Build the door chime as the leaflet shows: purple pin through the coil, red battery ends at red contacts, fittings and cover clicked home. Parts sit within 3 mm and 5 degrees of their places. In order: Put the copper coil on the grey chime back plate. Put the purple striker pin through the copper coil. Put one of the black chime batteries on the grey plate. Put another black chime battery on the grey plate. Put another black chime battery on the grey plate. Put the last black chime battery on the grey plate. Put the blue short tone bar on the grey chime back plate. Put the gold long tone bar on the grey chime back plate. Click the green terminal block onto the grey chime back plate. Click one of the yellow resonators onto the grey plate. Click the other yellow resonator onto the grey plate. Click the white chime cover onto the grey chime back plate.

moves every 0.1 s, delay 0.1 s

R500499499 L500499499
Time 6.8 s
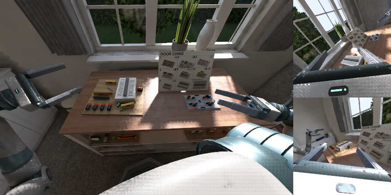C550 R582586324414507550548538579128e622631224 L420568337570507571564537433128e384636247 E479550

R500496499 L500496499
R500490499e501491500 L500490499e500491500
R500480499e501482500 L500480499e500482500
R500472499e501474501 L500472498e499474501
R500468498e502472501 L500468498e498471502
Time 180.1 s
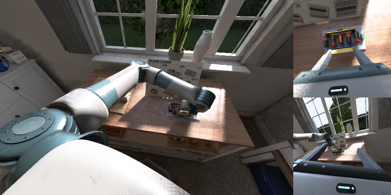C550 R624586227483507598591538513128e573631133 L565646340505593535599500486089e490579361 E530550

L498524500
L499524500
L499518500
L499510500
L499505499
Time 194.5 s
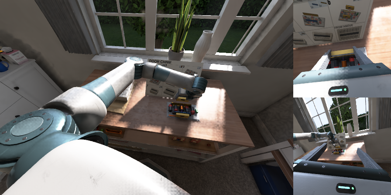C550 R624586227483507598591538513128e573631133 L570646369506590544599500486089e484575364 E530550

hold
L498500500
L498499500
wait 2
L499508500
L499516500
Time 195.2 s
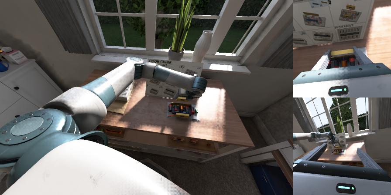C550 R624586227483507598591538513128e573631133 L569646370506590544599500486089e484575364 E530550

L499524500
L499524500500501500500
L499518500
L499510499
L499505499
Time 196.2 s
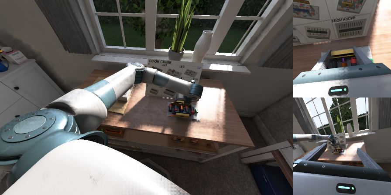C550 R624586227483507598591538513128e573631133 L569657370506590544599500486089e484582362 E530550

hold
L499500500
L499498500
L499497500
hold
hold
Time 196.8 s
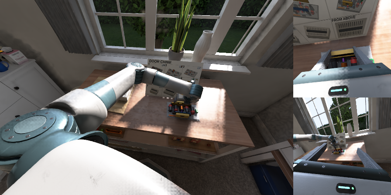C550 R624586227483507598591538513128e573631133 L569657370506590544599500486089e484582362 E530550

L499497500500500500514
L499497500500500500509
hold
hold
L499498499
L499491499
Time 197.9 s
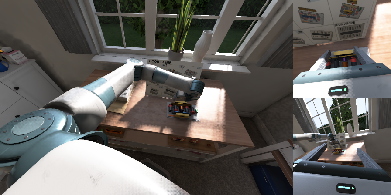C550 R624586227483507598591538513128e572631133 L567647371506590544599500486098e480575365 E530550

L437481519499500500500
L432484521499500500460e432487513
L431486522499500500460e431486509
L432487522499500501460e431486505
L431489522499501501500e430488500
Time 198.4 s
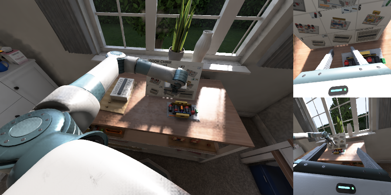C550 R625586227483507598591538513128e573631133 L541639379507590543599500485058e452569370 E530550

L431491522e428489496
L430494522e427489492
L430496521499500500500
L430498521
L431499522499500500500
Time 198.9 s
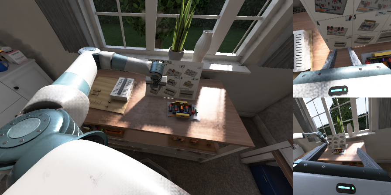C550 R625585227483507598591538513128e574630132 L513636388507590542599500484046e421564367 E530550

L431501522e434493475
L431503522499501501500e439491473
L430504521e441491470
L430505521e445494468
L431505521499500500500e447494466
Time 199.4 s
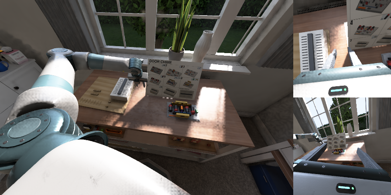C550 R625586227483507598591538513128e573631133 L484638398507591541599500483046e394562355 E530550

L432505521e452493466
L433506521499500500500
L438506520
L450505516
L464503511
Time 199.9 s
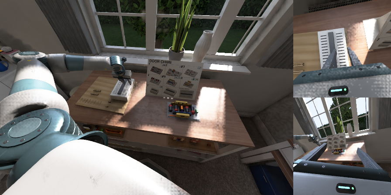C550 R625586228483507598591538513128e574631133 L456640407507592539599500483046e377559342 E530550

L480501506500500500500
L491500502
hold
hold
hold
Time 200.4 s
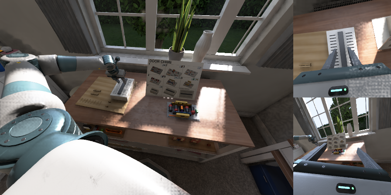C550 R625586228483507598591538513128e574631133 L449641410507592539599500483046e375559340 E530550

hold
hold
L501499498
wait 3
L500503499
L500508498500501500500
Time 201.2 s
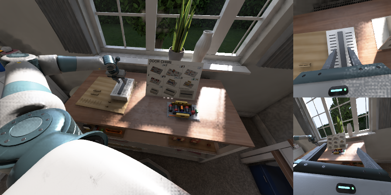C550 R625586228483507598591538513128e574631133 L450642410507592539599500483046e375559340 E530550

L499514498
L499515499
L499514499
L500510499
L500506499
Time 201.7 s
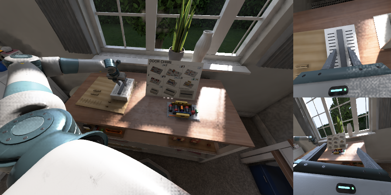C550 R625586228483507598591538513128e574631133 L450648409507592539598500482046e376561340 E530550

hold
hold
L500499499500500500460
L500499499500500500460
L500499499500500500474
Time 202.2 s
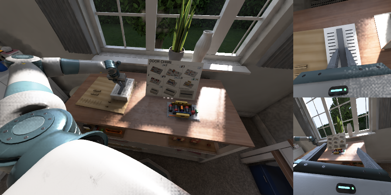C550 R625586228483507598591538513128e574631133 L450648409507592539598500482025e376561341 E530550

hold
L500498499
L500494499
L500488499
L500478499
L500472499
L500471499
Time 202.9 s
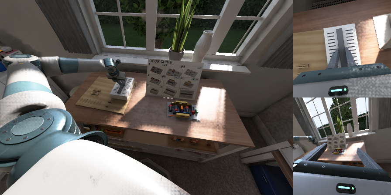C550 R625586228483507598591538513128e574631132 L449643409507592539598500482025e375560340 E530550

L500476499
L500484499
hold
hold
hold
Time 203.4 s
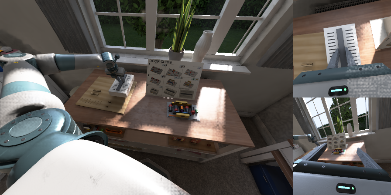C550 R625586228483507598591538513128e574631133 L449637409507592539598500482025e374558339 E530550

L500491498
L502482496500501500500
L508470490500503501500
L516463481499507501500
L528464468498512502500e504490505
L538471456496517503500e507492508
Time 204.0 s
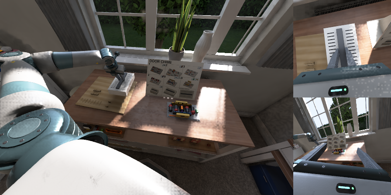C550 R625586228483507598591538513128e574631133 L454626404509592538597501475025e374556339 E530550

L545478448496520503500e512492513
L547482445496522503500
L548484444496522502500
L550486445496523502500
L553489448496523501500
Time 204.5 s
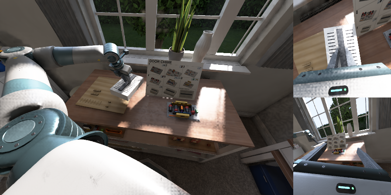C550 R625586228483507598591538513128e574631133 L471619385514594530587503450025e380554345 E530550

L557493452497524501500e536497530
L560497458497524500500e543498532
L562501463497524500500e549499533
L564504468498523499500e553500532
L566506472498523499500
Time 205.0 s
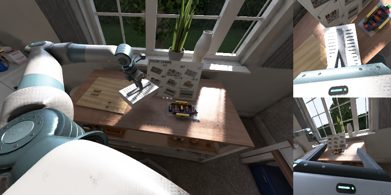C550 R625586228483507598591538513128e574631133 L495618366521596520565501424025e399553358 E530550

L568509476499524498500
L569512479499524497500
L570514483500523497500
L570516485500523496500e560512517
L570517488501522496500e560511514
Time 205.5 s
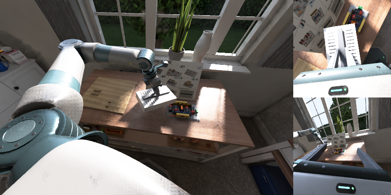C550 R625586227483507598591538513128e573631133 L524623357529595509535499406025e425557368 E530550

L570518490501522496500
L570518492501521495500
L569519493501521495500
L566519495502520494500
L560518496502518495500
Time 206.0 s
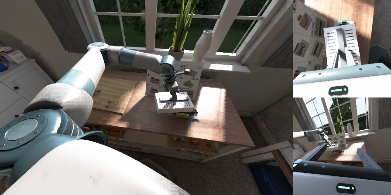C550 R625585227483507598591538513128e573630132 L554630353535594499504498400025e449563371 E530550

L549514498502514495500
L536511499502510496500e529508497
L520506500501506497500
hold
hold
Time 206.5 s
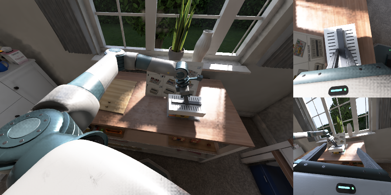C550 R624586227483507598591538513128e573631133 L571637352539592495486500401025e461567370 E530550

hold
hold
L499498500
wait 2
L498498501
L497498501
hold
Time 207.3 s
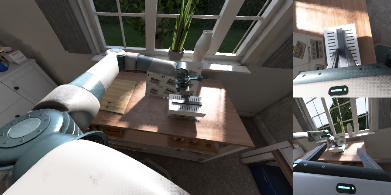C550 R625586227483507598591538513128e573631133 L571637353540592494486500401025e461567370 E530550

hold
hold
hold
L499504500
L498510500
L498519500
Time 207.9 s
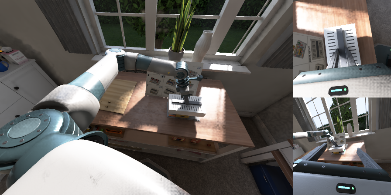C550 R625586227483507598591538513128e573631133 L571637353540592495486500401025e461568370 E530550

L498524499
L499523499
L499518500
L499512500
L499506500
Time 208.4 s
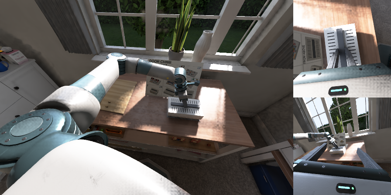C550 R625586227483507598591538513128e573631132 L571647353540592494486500401025e461574369 E530550

L499503499
L499503499
L499506499
L498509500
L498507500
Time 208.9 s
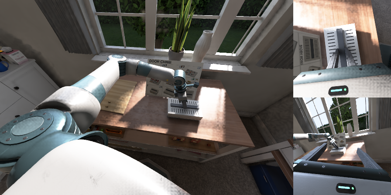C550 R625586227483507598591538513128e573631133 L571649353540592494486500401025e461575369 E530550

hold
L498504500
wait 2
L498500500
L498497500
L498496500
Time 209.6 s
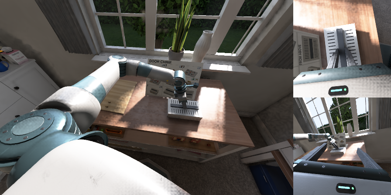C550 R625586228483507598591538513128e573631133 L571650353539592494486500401025e461575369 E530550

hold
hold
L498496500501500500515
hold
hold
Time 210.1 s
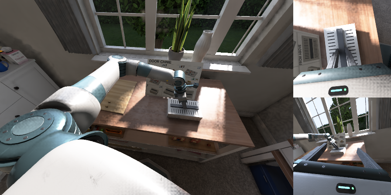C550 R624586227483507598591538513128e573631132 L571649353539592495486500401040e461575369 E530550

hold
hold
L499494499
L499487499
L498474499
L496463497
